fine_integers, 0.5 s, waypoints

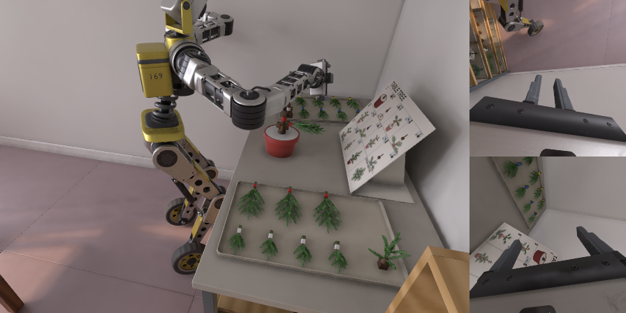R 542 -256 1041, 78 52 -35, 10 45 89, 110. L 76 512 1014, -14 -12 -98, -67 74 0, 25. Base. Camera -100 -1097 1376, 26 79 -56, 95 -31 1
54161,-25554,104102,6874,20241,11748,11000,7624,51209,101438,10620,-27735,920,2519,0,0,0

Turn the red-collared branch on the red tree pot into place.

44211,-41035,95142,19893,20869,9344,10927,7618,51209,101430,10620,-27737,914,2518,-1,1,-2
